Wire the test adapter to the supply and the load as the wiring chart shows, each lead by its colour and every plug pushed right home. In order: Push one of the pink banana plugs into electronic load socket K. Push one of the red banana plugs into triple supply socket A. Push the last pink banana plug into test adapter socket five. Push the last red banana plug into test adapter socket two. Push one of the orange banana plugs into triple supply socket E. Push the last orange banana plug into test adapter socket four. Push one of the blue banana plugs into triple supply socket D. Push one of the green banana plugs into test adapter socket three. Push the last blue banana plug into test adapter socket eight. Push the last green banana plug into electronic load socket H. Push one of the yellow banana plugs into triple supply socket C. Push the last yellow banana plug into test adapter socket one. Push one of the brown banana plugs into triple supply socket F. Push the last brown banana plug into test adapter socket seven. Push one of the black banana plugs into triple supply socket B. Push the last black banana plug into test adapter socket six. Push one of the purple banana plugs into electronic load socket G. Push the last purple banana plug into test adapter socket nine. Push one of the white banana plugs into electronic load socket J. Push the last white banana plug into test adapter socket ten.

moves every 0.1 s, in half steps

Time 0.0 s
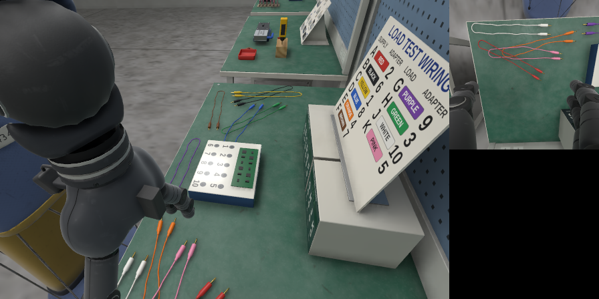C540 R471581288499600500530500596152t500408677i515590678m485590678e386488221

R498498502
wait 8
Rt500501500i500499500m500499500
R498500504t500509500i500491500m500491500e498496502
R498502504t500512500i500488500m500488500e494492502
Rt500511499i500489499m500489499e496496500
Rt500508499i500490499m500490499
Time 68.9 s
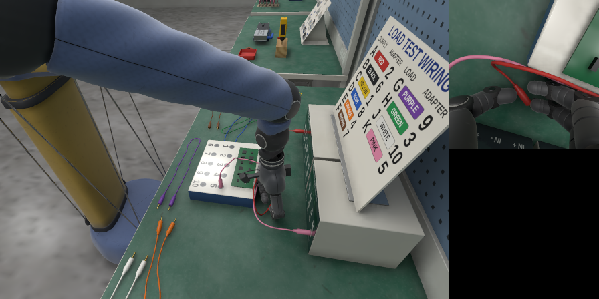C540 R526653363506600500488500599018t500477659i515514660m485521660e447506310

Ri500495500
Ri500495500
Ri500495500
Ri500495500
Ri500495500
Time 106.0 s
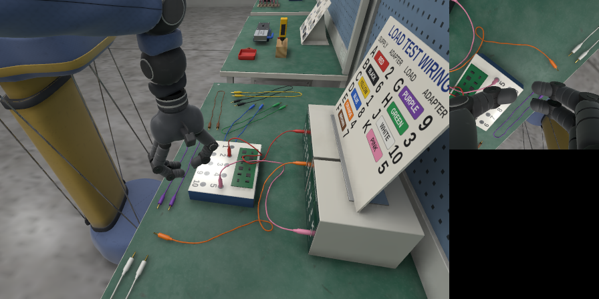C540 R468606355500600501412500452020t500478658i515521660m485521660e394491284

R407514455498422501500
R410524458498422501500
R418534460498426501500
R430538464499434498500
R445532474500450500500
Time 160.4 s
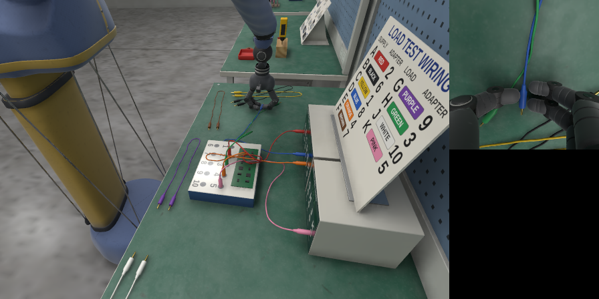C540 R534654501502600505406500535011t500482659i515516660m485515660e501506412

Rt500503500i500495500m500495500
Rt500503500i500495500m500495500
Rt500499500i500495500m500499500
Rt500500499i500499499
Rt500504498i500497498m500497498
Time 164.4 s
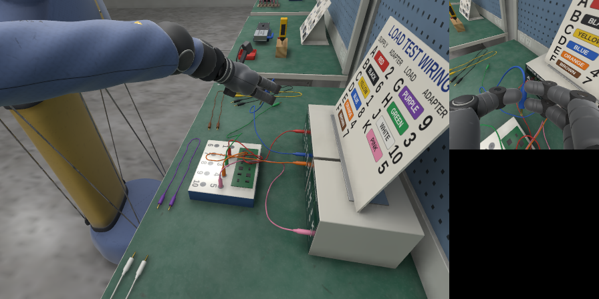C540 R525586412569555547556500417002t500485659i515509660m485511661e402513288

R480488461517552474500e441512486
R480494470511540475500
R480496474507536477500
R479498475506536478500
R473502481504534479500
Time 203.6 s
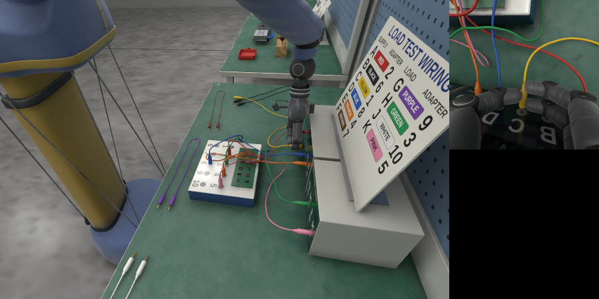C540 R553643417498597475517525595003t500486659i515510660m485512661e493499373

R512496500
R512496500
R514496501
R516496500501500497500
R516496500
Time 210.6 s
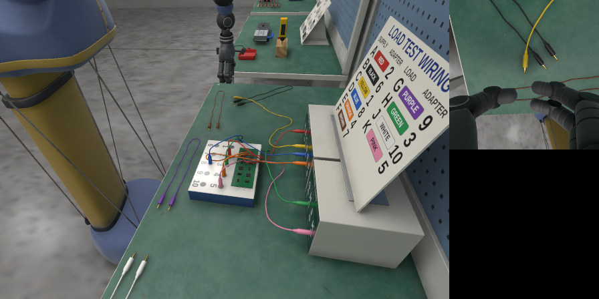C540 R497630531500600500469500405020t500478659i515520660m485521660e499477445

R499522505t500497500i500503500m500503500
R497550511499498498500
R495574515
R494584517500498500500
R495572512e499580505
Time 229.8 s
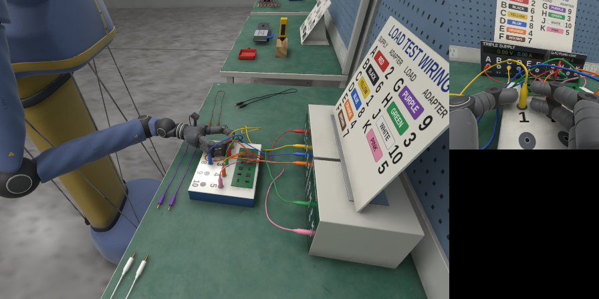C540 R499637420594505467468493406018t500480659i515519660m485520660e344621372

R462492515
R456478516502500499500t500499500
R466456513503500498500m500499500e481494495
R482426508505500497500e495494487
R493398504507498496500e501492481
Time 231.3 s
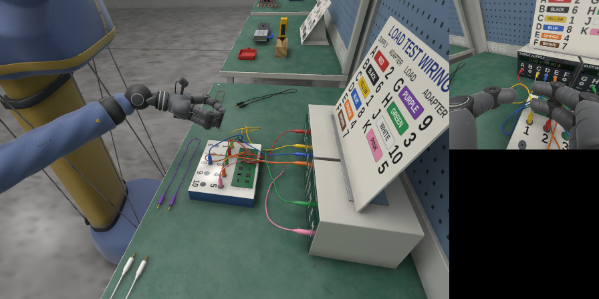C540 R492609425593534515516500401020t500478659i515521660m485520660e352588320

R502494503495468519500
R502496503493468520500
R502494503493468520500
R502494503493466520500
R501494502492466521500
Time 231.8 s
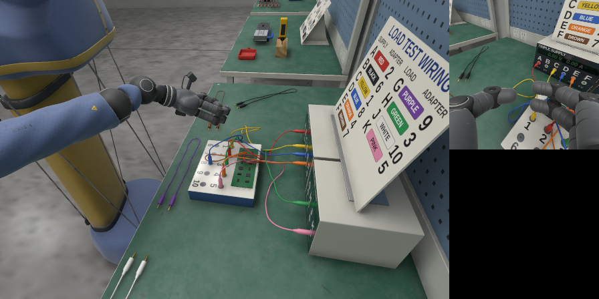C540 R492608427579550536542499409020t500478659i515521660m485520660e370557297

R503494501490464522500
R504494502487464521500
R504494502485464522500
R505494504485464522500
R506492503483462522500
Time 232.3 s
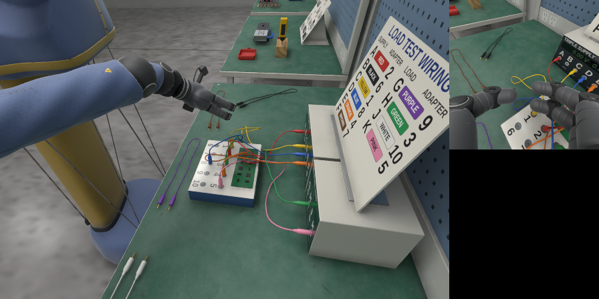C540 R493607428555567550568499427020t500478659i515521660m485520660e386543293

R506492506479460519500
R507492508478460518500
R508492509476462519500e598502528
R506492510473460518500e611500539
R505492513470456515500
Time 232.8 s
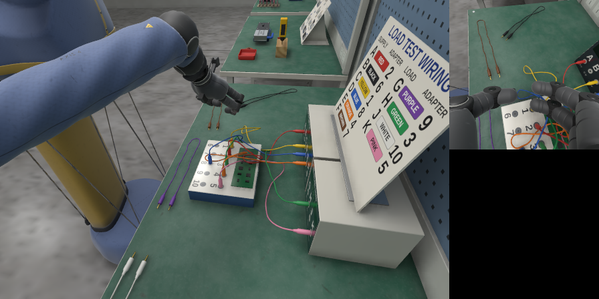C540 R493606430526583550590499457020t500478659i515521660m485520660e410543300

R505494516469454514500
R502494520468456512500
R499498526470464508500e614486563
R496502533475474505500e599464551
R491504536479480503500e590446542
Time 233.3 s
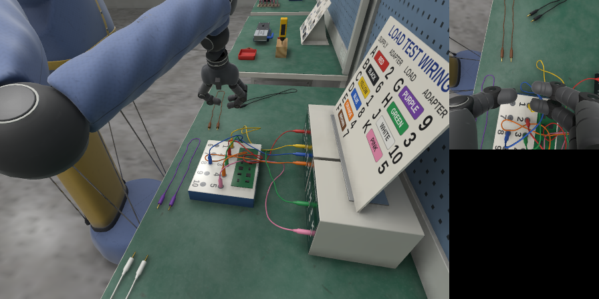C540 R493607435504594533600499491020t500478659i515521660m485520660e439540315

R490506534478482501500e586436540
R490508534479482500500e584432544
R490508534480482502500e579436549
R483514547479484500500e586444568
R477522567478488499500e598444593
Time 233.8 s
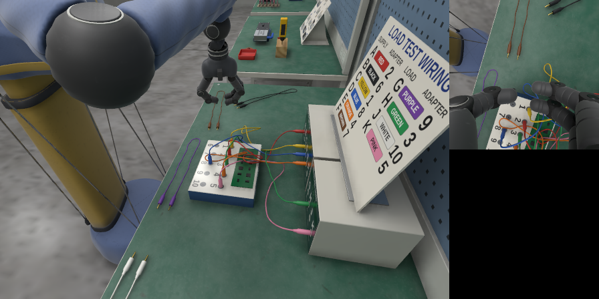C540 R490610445499599516600500508020t500478659i515521660m485520660e463524329

R471528577477490500500e602450612
R475524568480492498500e584458604
R477520553485494497500e560472587
R485510530e531484549
hold
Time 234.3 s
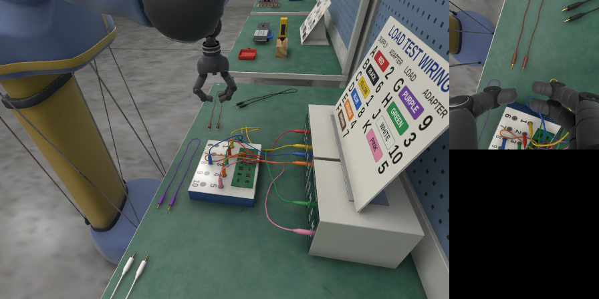C540 R485617459500600501599500514020t500478659i515521660m485520660e483514354

R496498500498500501500
hold
R500498504500500500500
R499498505t500497500i500503500m500503500
R492514510501498497500t500496500i500504500m500504500e503492505
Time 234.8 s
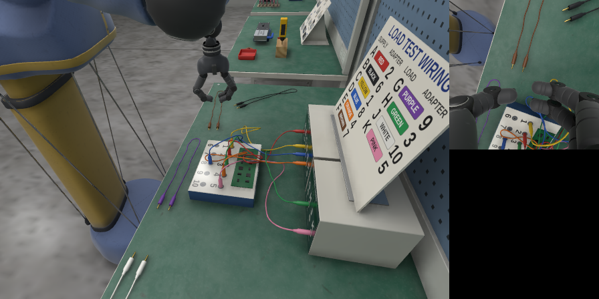C540 R485617460500600500599500514021t500477659i515521660m485521660e484514355

R483536519499494494500e515484521
R477560532498490489500e527478547
R470580540497488488500e536478569
R467590542498486485500e529510573
R466594541498484485500e515554561
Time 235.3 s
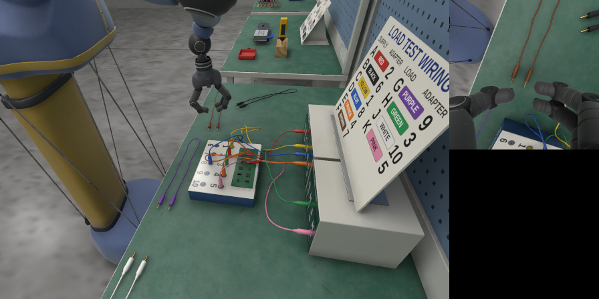C540 R479635468509600499597491523028t500474659i515525660m485524660e491510372

R472586528500490488500e500570535
R484572516501494495500e492560514
R494550506501498497500
R497530502
R498512504
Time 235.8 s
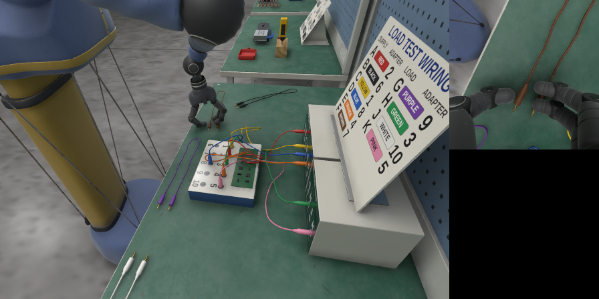C540 R476652472515599499595486528028t500474659i515525660m485524659e491524378

hold
R498502501m500502502
Rm500503502
hold
Rt500506500i500495500m500497502
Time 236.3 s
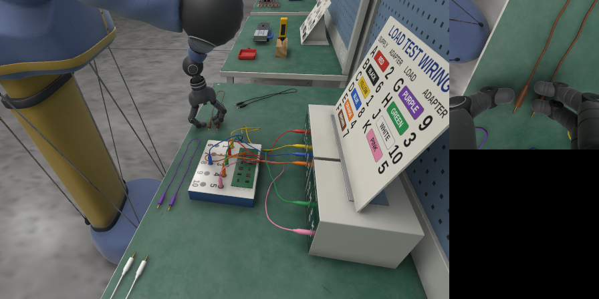C540 R475653472515599499595486528028t500474659i515525660m485523659e491524378

hold
Ri500495500
Rt500503500i500495500m500496501
Rt500503500i500495500m500496501
Rt500503500i500495500m500496501
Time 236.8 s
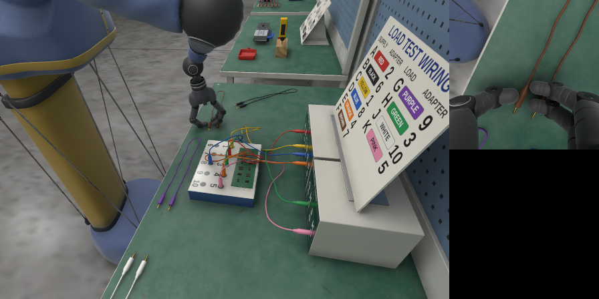C540 R475653472515599499595486529014t500481659i515517660m485517660e491524378

Rt500503500i500495500m500495500
Rt500504500i500495500m500495500
Rt500504500i500495500m500495500
Rt500504500i500501500m500495500
Rt500500499i500499499m500499499
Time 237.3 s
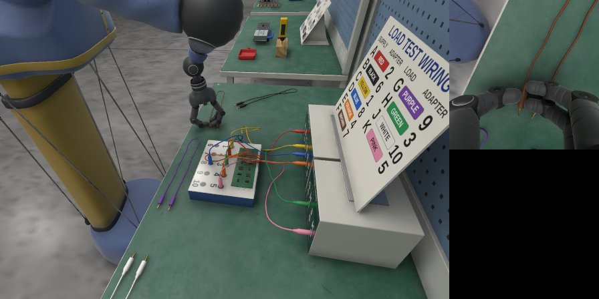C540 R475653472515599499595486528005t500485659i515512661m485511661e491524378

Rt500502498i500497498m500498498
Rt500503498i500495498m500497498
hold
hold
R502474496i500497499
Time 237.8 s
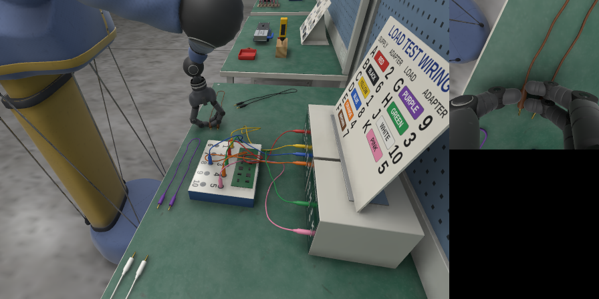C540 R475653472515599499595486528004t500484659i515511660m485511660e491524378

R509448488500496500500
R530430476500490500500e497438455
R552424467500486500500t500505498i500497499
R579430461500478500500
R599440456500472500500t500506497i500496498m500496498e475438422
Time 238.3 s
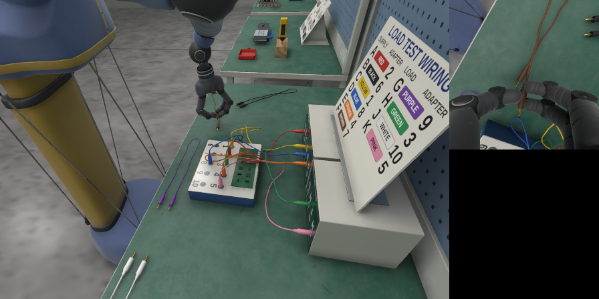C540 R487636464515599501591486539004t500485659i515511660m485511660e489509365

R607444453500470500500i500495498m500495498e474440432
R608444455500468500500e474446439
R606444456500470500500t500507496m500494497e475452445
R605444455500470500500e477454453
R601446448500468500500t500508495i500494497m500493496e476458456
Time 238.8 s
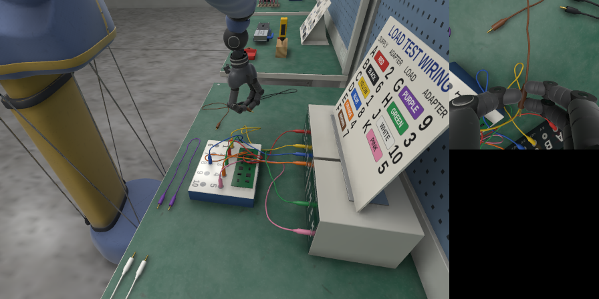C540 R516622451513599505576486563003t500485659i515510660m485511660e483494351

R597448436502466499500e473462453
R582458418502464499500
R565466402499462498500t500510495i500493497m500492496
R541480388499462498500e452476433
R520490379500464500500t500510494i500492496m500491495e445482430
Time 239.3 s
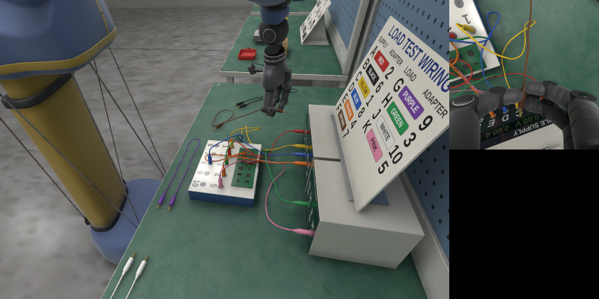C540 R537613427510599510550486585003t500485659i515510661m485511660e473485335

R501500374500466500500e439490427
R487510375499468498500t500511493i500491495m500490494e435504429
R482520383499472498500e441504439
R481534396498474501500t500512492m500489494
R488554424498480501500
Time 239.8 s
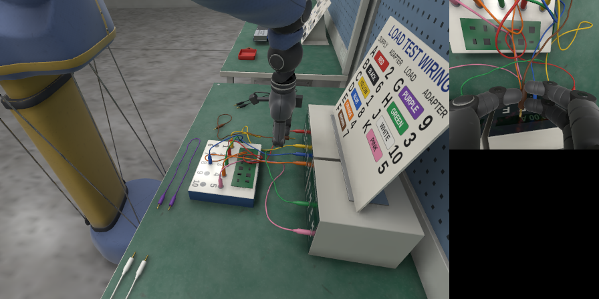C540 R535618394507599513523486596003t500485659i515510661m485511660e457484318

R493576456500488500500
R495584480
R497580495e514544513
R497566502e516532516
R498546504e512528512
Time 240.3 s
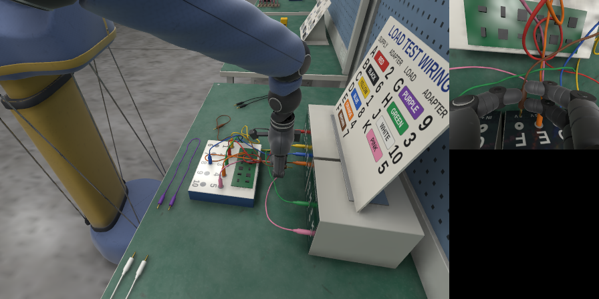C540 R534639388505599514518486597003t500485659i515510661m485511660e458494318

R498522504499500498500
hold
R498496501
hold
R503496501
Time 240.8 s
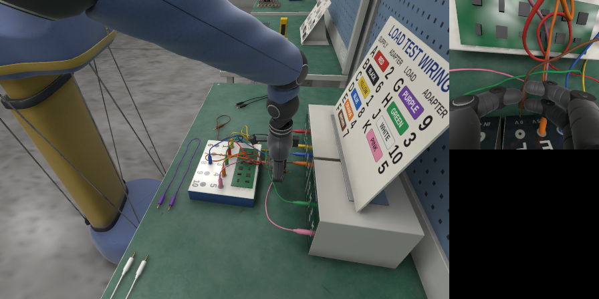C540 R533642388506599513518486597003t500485659i515510661m485511660e458496319

R522496499500496504500
R543494494501490509500
R547496493501490509500
R539498496501494506500
R527498495
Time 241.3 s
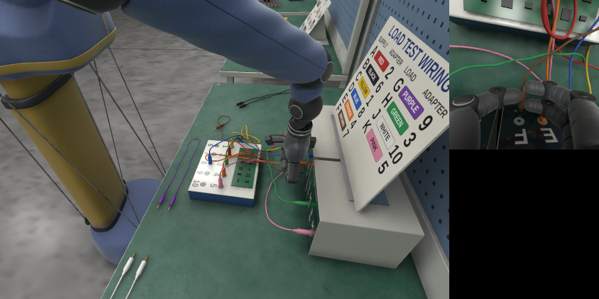C540 R543643386499599515513486598003t500485659i515510661m485511660e465497326

R517498497
hold
R501496502
hold
hold
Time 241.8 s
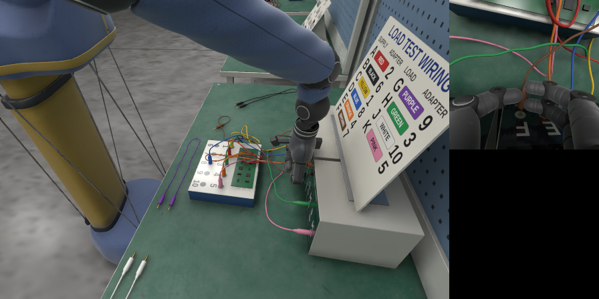C540 R546643386499599515513486598003t500485659i515510661m485511660e466497328

hold
R501496502499500494500
R503496501498500489500
R503496501497502488500
R504496502497502488500
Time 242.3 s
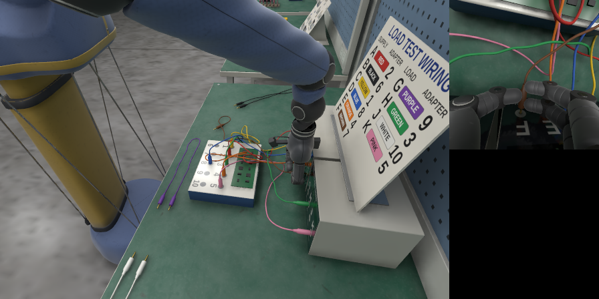C540 R546643385505599513513486598003t500485659i515510661m485511661e464498325

R505494501499500494500e504498502
R507494500501498502500
R511494503
R510494501499500503500
R513494499
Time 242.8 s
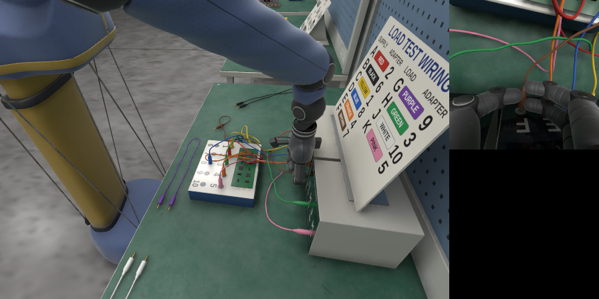C540 R547643385504599513513486598003t500485659i515510660m485511661e465497326

R518496499499500498500
R520496498
R521496497i500490494
R497498502500500500500
hold
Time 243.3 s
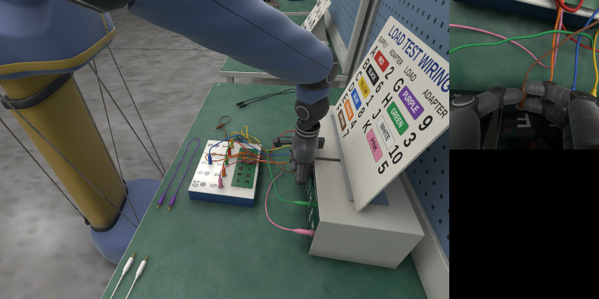C540 R549643385505599513513486598003t500485659i515510660m485510661e466497327

hold
hold
hold
hold
R497496502
hold
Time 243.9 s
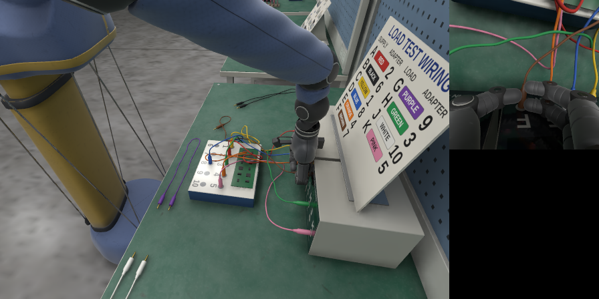C540 R549643385504599513513486598003t500485659i515510660m485510660e466497327

hold
R497496502499500498500
hold
R498496501500500500500
hold
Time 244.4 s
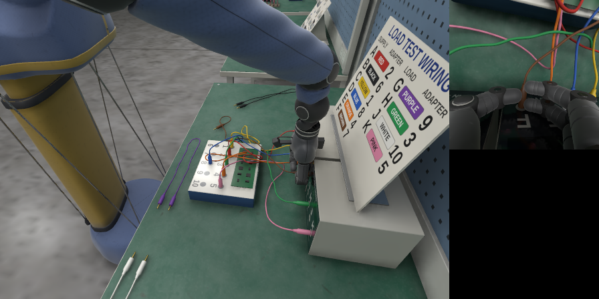C540 R549643385504599513513486598003t500485659i515510660m485510660e466497327

hold
Rt500510494i500492496m500492496
Rt500504498i500497499m500497499
Rt500499500i500501500m500501500
Rt500498500i500502500m500502500
Rt500496500i500503500m500503500
Rt500495500i500505500m500504500
Rt500495500i500507500m500507500
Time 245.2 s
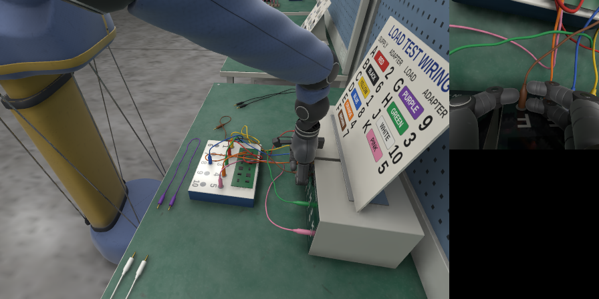C540 R549643385505599513513486598012t500480659i515514660m485514661e466497327

Rt500498499m500505499
Rt500500499
hold
Rt500501500
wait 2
R495472503t500498500i500502500m500502500
R490442503
